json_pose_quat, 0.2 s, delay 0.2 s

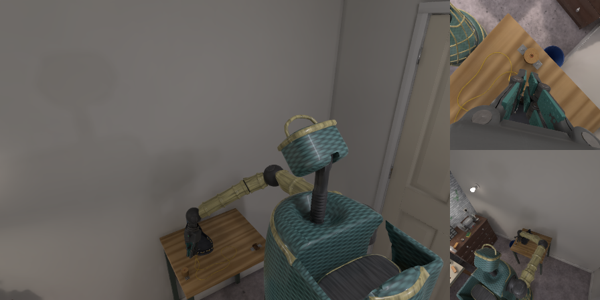R 678 270 105, -13 21 -97, 85 52 0, 8. Camera -470 522 1313, 82 -35 -45, -42 -91 -5
{"arm": {"position": [0.678, 0.270, 0.105], "rotation": [0.106, -0.487, -0.865, -0.059], "gripper": 0.008}}

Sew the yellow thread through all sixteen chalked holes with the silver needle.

{"arm": {"position": [0.678, 0.270, 0.110], "gripper": 0.011}}
